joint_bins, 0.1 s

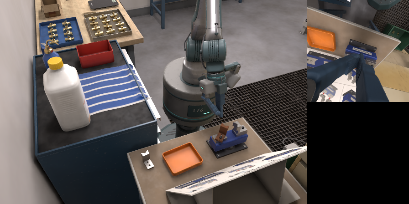R joints 13 -4 134 17 31 -36, 438 -55 133, 36 7 -93, -18 98 1, 0. Torso joints 104. Base. Camera 1045 -416 841, -71 12 -69, 19 98 -2

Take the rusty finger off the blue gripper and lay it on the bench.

128 129 122 130 135 115 91 128 128 128 128
